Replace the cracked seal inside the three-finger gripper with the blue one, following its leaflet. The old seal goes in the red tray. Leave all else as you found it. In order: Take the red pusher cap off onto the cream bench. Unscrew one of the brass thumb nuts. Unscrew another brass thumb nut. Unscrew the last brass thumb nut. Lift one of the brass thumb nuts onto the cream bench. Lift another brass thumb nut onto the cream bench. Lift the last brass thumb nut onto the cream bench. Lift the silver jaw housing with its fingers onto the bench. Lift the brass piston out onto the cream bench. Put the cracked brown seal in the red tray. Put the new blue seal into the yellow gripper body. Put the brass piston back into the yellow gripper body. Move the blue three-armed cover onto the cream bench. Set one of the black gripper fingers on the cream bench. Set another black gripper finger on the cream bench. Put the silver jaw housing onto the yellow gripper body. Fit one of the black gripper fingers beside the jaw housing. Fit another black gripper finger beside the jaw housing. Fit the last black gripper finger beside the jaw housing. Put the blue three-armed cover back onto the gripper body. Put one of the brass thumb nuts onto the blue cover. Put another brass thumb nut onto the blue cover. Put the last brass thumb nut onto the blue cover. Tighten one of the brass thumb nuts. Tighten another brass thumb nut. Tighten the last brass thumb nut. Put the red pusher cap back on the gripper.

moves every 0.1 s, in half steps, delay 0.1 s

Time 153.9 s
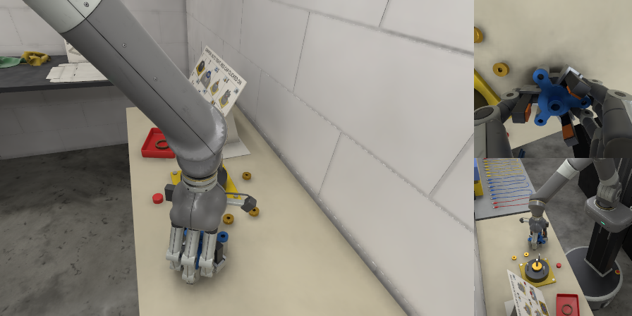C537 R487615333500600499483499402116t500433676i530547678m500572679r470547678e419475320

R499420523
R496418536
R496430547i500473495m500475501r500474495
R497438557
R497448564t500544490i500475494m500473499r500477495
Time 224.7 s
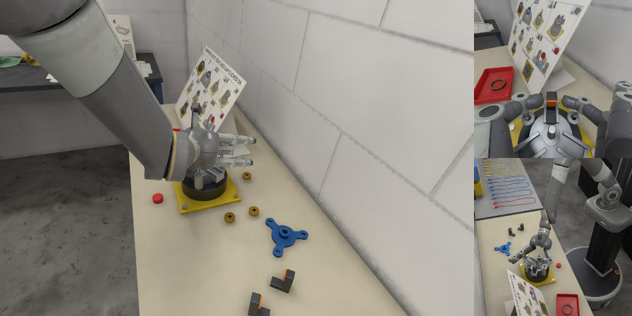C537 R486598399520547586597499478030t500472657i530617664m500525660r470621660e445482294

Ri500505496
Ri500505496
Ri500508493r500503497
R501496498i500505496
R499486497
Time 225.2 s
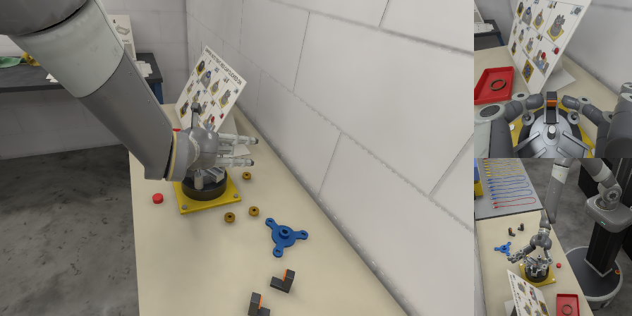C537 R486598399520547586597499478030t500472658i530624657m500525660r470621660e445482294

R499474494r500505496
R504464486497496498500e478478474
R509462478493490496500r500502498e479478463
R517474466488484492500e489488458
R523488460483478489500e494492465
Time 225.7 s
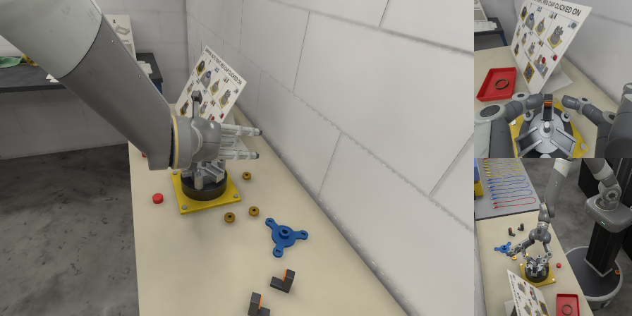C537 R488590394516551584599494484030t500472658i530625657m500525660r470625657e439477287

R528494456480476490500e488490490
R529498454480474490500e481488514
R530498453479474489500t500499500m500501500e481490523
R533496448475472487500e485492519
R535496442474468486500
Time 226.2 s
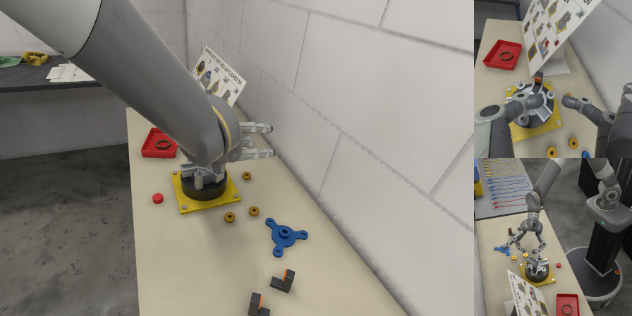C537 R496589380504566575598482511031t500472658i530625657m500526660r470624657e435474288

R536498440473468487500
R538498441471468486500
R536496443472466485500
R535498442472466485500
R537502438473470487500
